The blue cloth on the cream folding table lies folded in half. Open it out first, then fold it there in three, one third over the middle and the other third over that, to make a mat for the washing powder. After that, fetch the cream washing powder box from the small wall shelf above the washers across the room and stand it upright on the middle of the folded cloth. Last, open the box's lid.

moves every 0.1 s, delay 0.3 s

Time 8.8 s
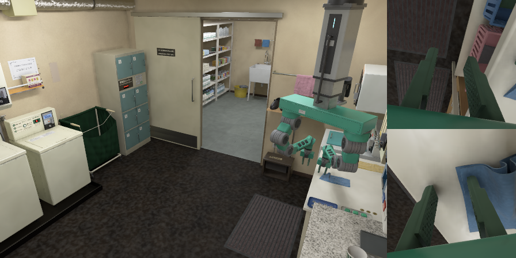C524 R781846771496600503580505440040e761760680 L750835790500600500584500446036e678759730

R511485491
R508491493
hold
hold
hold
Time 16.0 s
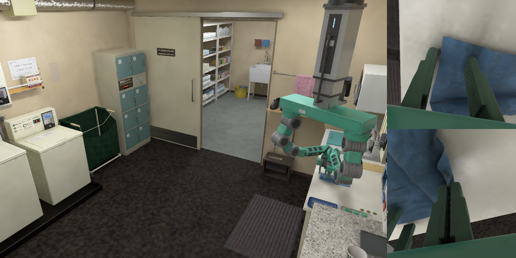C524 R779837737500600500446500416002e754768647 L782846768503600498587496450036e693765737

L500503500
L500505500
L500506500
L501507499
L501506498
L499505499
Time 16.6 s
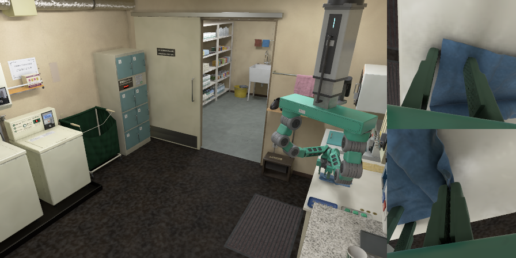C524 R779837738500600500446500416002e754768647 L781847769503600498587496450032e693765737

hold
hold
hold
hold
R501496497 L497492496500497501500
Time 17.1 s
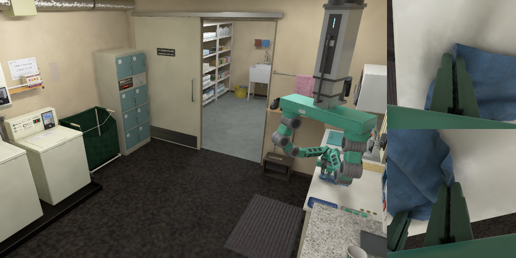C524 R779837738500600500446500416002e754768647 L782848769504600498587495450003e693765738

R502492494 L495480493500494501500
R504487490 L494464488500490500500
R506483488 L493456486500487501500
R507478485500499500500 L492454482500484501500
R508474483 L491457480500481501500
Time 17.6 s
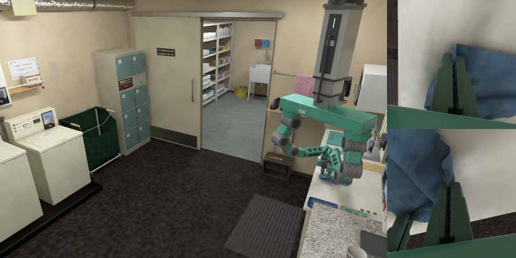C524 R780836737500600500445500416002e753768646 L781845767504600498588496453002e691765737

R508472482 L489464478499480501500
R508471481 L488468478499479501500
R509470482500499500500 L489470478499479501500
R509471481 L490471478500480501500
R509471482 L490471478500480501500
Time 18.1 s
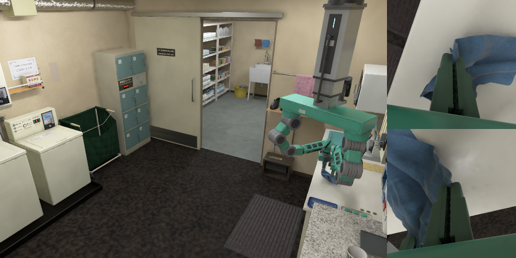C524 R783825729500600500446500416002e752766640 L777825759504600499597496478002e684762734

R509471481 L489471478500479501500
R509473482499499500500 L489474478499479501500
R508477482 L489477479499480501500
R509482482 L489482479499480501500
R509485481 L489485478500480501500
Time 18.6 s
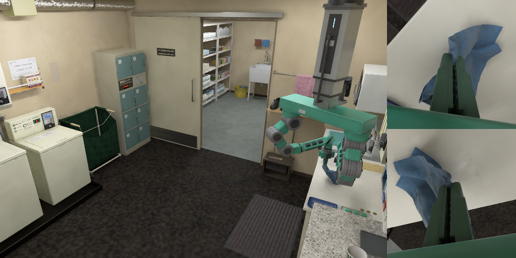C524 R787811721500600501447500415002e750762635 L772811748503600500599497512002e678759733

R509488481 L489488478500479502500
R508489481500499500500 L490489478500479501500
R508490481 L490489478499479501500e495505502
R509489481 L489490477499480501500
R509490482499499499500e494500496 L489489478499480501500
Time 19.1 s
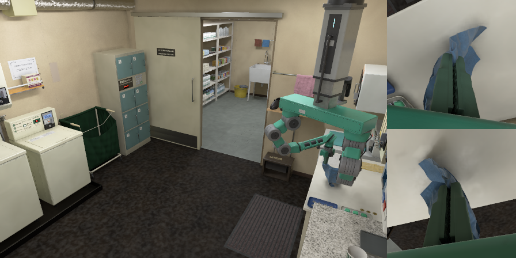C524 R792802712500600500448500415002e747759631 L767802738502600501589498545002e674758733

R509489482e495503497 L489489479500480501500e498500502
R508490482e495503497 L489489479500480501500e496497503
R508490482e494499497 L490490479500481501500
R507491485500499500500e495496498 L492492482500484500500
R505494489 L494495487500488500500
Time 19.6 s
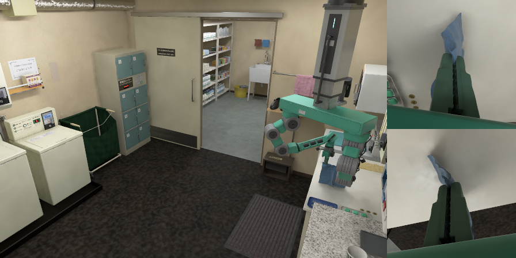C524 R796797703500600500449500414002e744758628 L762797727501600500569499572002e671760734

hold
R501499498 L498499498499497501500
hold
L500500500
hold
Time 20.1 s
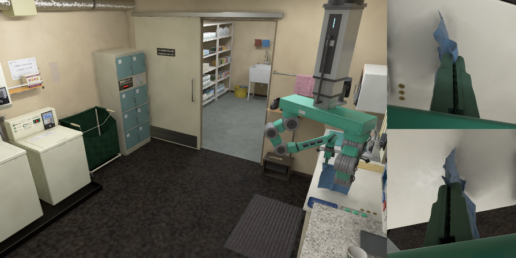C524 R799793697500600500450500413002e742757626 L759793720501600501550499586002e670759736

hold
hold
hold
hold
hold
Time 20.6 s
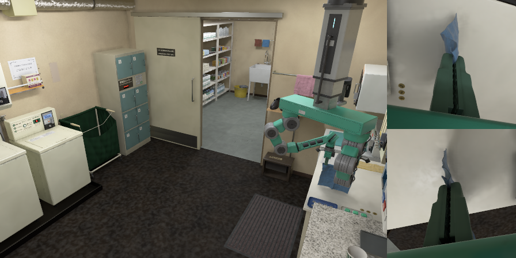C524 R799793697500600500450500413002e742757626 L759793720500600500550500587002e670759736

hold
hold
hold
hold
hold
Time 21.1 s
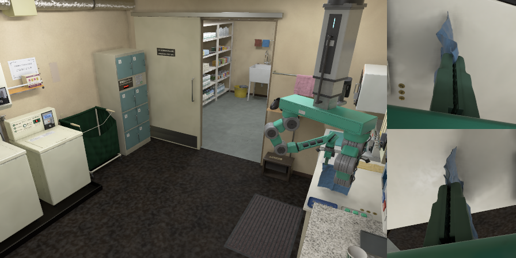C524 R799793697500600500450500413002e742757626 L759793720500600500550500587002e670759736

R505509507 L504509508
R510519516 L509519516
R515531525 L515531526
R518536530 L518536530
R520540533 L520540534
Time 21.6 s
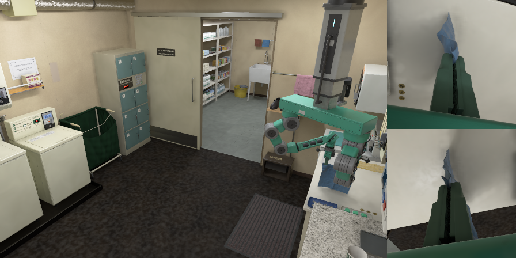C524 R799794697500600500450500413002e742758627 L759794720500600500550500587002e671759735

R521541536 L521541536
R522541536 L521541536
R521540535 L521540535
R521540535 L521540535
R521539534 L521539535
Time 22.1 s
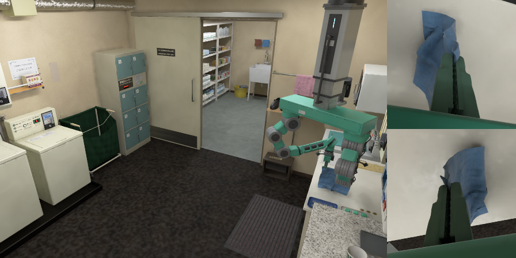C524 R807811711500600499450499413002e751765638 L767811735499600500550501587002e675766733

R520537533 L519537533
R518535530 L518535530
R517533529 L517534529
R516531527 L516532527
R515527523 L514527524
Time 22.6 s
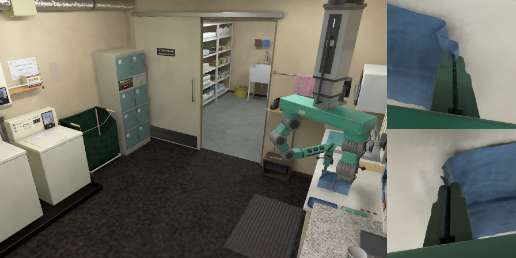C524 R817830728500600499450499413002e761769652 L777829751499600499550501587002e684771734

R512523519 L511522519
R507514511 L507514512
hold
R500501500
hold
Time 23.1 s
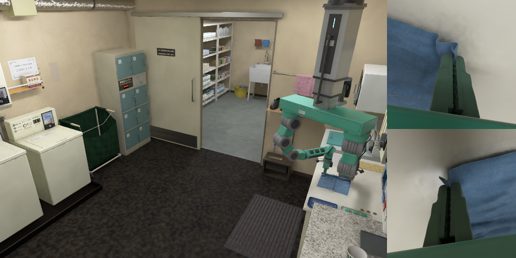C524 R824844740500600500450500413002e769768664 L784843763499600500550501587002e694773737

hold
hold
R501500500500500500534 L500500501500500500534
R502500502 L501499502
R504499506 L503499506
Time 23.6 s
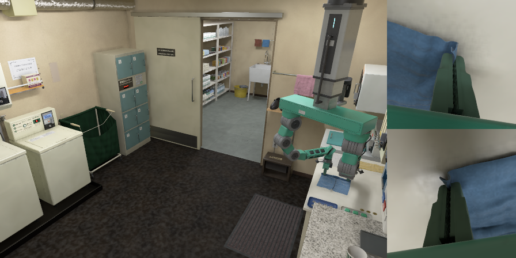C524 R825845741500600500450500413002e770768665 L784845764500600500550500587002e694773737

R506499509 L506499509
R507499513 L508500513
R509500515 L509500515
R509501516 L509501516
R508501515 L509500515
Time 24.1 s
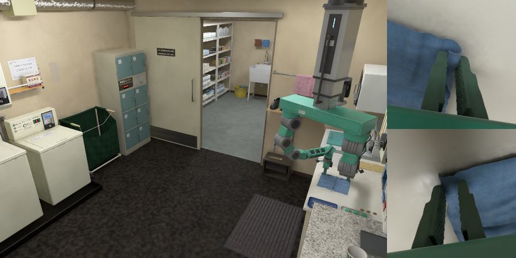C524 R826845743500600500450500413022e771767667 L786845767500600500550500587018e696773738

R506494511 L506494510
R503485505 L503486505e503494502
R498477496 L498477496
R493474489 L494473489
R491479485 L491479484
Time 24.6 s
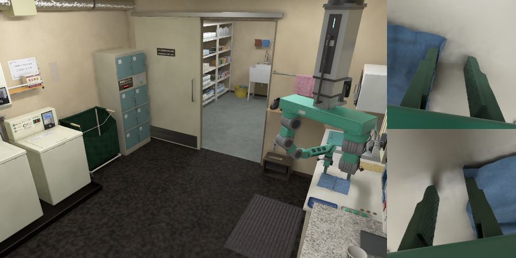C524 R830844750500600500450500413036e776764674 L789844773500600500550500587036e701772741

R491486486 L491487486
R495493491 L495493492
hold
hold
hold
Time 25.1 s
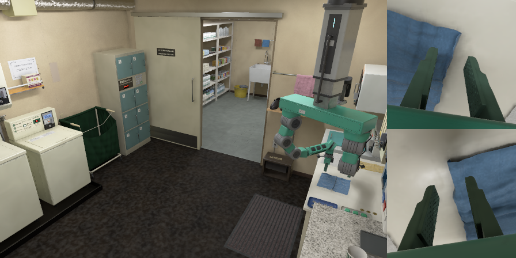C524 R827834745500600500450500413036e772764668 L787834768500600500550500587036e697770739

hold
R497512502499501501485 L504512500499501501485
R494523504498502502500 L508523500498502501500
R492531506497502502500 L510531499497502502500
R493529506497502501500 L510529500
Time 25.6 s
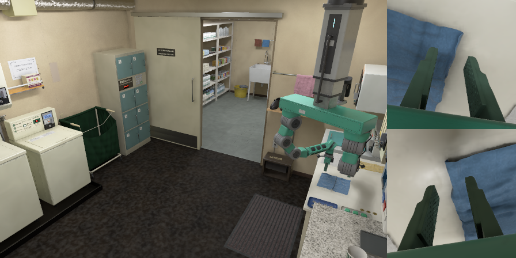C524 R827834744500600500450500413036e772764667 L787834768500600500550500587036e697770738

R495523504 L506523500499501501500
R498516501 L503515500
R499508500 L500507500
hold
hold
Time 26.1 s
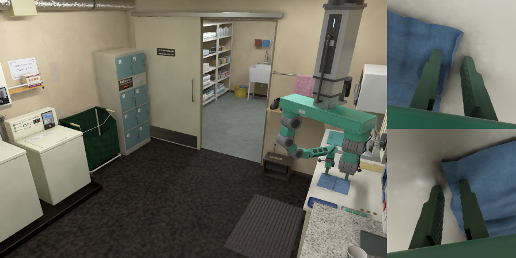C524 R824846747498600496448495415021e774764672 L790846768497600497552504585022e703771740

R500502499500500500479 L499502499500500500479
R500503499 L499503499
R500504499 L499504499
R500505499 L499505499
hold
R499505499 L499504500
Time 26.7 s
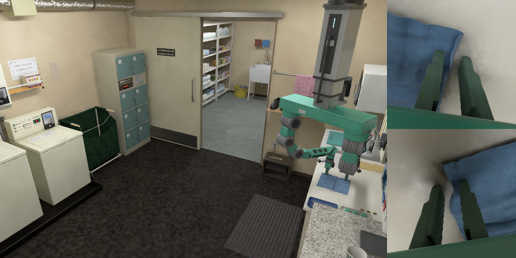C524 R824847747498600496448496415021e774765672 L791847768498600497552504585019e703771740

hold
hold
hold
R497492496501500500500 L497492498501500499500
R496481493502500499500 L495481495502500498500
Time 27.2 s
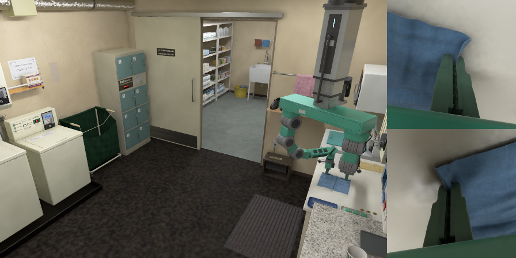C524 R824848747498600496448496415002e774765672 L791848768498600497552504585002e703771741

R492471488503500498500 L492471488503500498500
R489471482 L488471482
R484478475501500500500 L484478475
R481488469 L480488470501500500500
R480505467500500500500 L480505468
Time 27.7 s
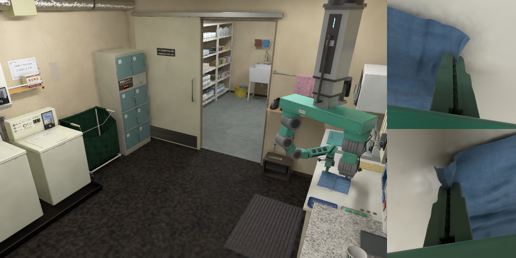C524 R822841744500600499448499415002e771766668 L789841765500600499552501585002e699771739

R481517470 L481517470500500500500
R485524477 L485523476
R489522484 L489522483
R495514491 L495514492
hold
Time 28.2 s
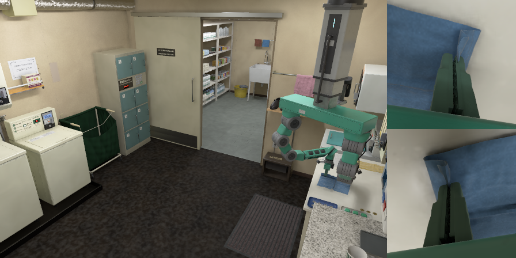C524 R813840730500600500448500415002e761770653 L780840751500600500552500585002e688772735

L501500500
hold
hold
hold
R499500500500500500534 L499500500500500500534
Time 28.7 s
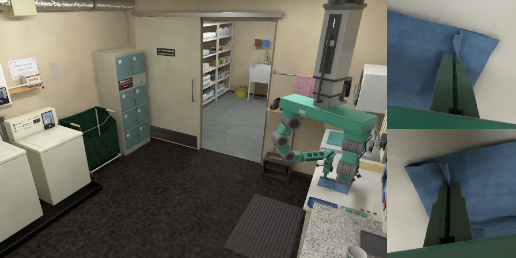C524 R812845727500600500448500415002e759772649 L778845748500600500552500585002e685773734

R498499498 L499500498
R496499495 L496499495
R495499491 L494499491
R492501487 L492500487
R490501485 L491501484
R490502484 L491502484
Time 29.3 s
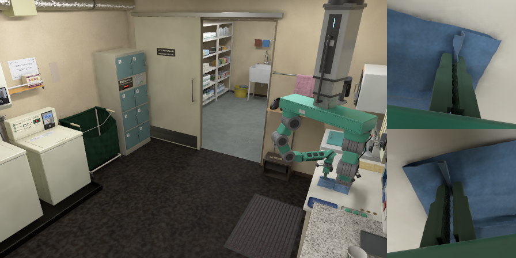C524 R811845726500600500448500415010e758772648 L777845747500600500552500585006e684773734

R491500486 L491500486
R493491489 L492491488
R493479489 L492479488
R487473479 L486473477
R480475467e488498483 L479475467e479491503
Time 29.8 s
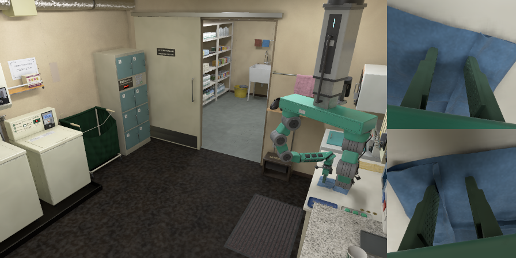C524 R806845719500600500448500415036e754773642 L773845740500600500552500585036e680773733

R477482464 L477481464
R482488472 L482488473
R490494484 L491494485
hold
hold
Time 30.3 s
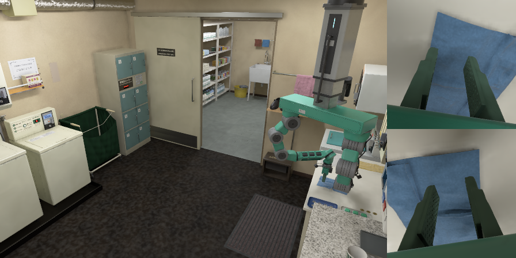C524 R799834707500600500448500415036e746771631 L765834727500600500552500585036e672771734

hold
hold
hold
R504504508500500500487 L505503509501500500487
R510507516501501499500 L511506519501501499500
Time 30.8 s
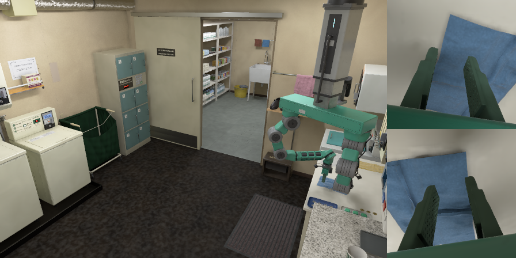C524 R798833704500600500448500415036e743771627 L764833725500600500552500585036e670770735

R517510527502502499500 L520510531501502499500
R521512532502502499500 L524513538502502499500
R522516534502502499500 L525517539502502499500
R521518532 L522519536
R513520522501501499500 L515519525501501499500
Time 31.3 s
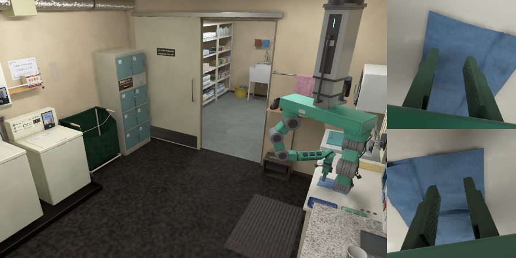C524 R802836711501600501446501416028e746772631 L769836732500600501554499584031e673771734

R508519512 L509518514
R502517504 L503516505
R501512501 L501513501
R501506501
R500503500
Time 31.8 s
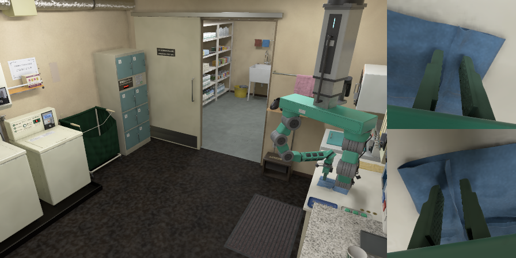C524 R809845722502600502445503417023e754774642 L777844745501600503555497583023e682773734

L500501500
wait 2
R499501499500500500490 L500501501500500500490
R499502499 L500502501
hold
L500503501
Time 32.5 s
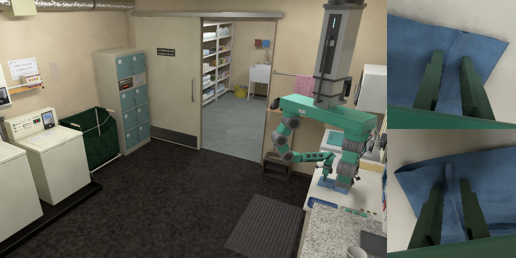C524 R809847722502600503445503417023e755774643 L777847746502600503555497583023e682773734

hold
hold
hold
hold
hold
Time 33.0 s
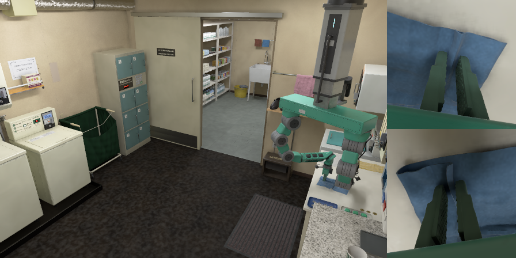C524 R809847722502600503445503417013e754774643 L777847746502600503555497583013e683773734

hold
R500501500500500500494 L499502500500500500494
R500502500500500500494 L499502500500500500494
R500502500500500500494 L499502500500500500494
hold
R500501500500500501500
R500500499499500501495 L499502499499500501500
R498498497498500502500 L498499498498500502500
R496497494497500501500 L497496496498500502500
R494497491498500501500 L495495494
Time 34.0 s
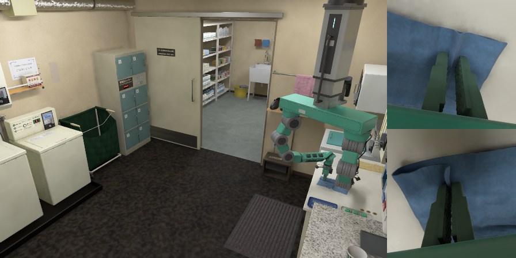C524 R809848722502600503445503417005e754774643 L777847746502600503555497583013e682773734

R494498491 L494497492
R495500492 L495500493
R497501495 L498501495
L500501498499500500500
hold
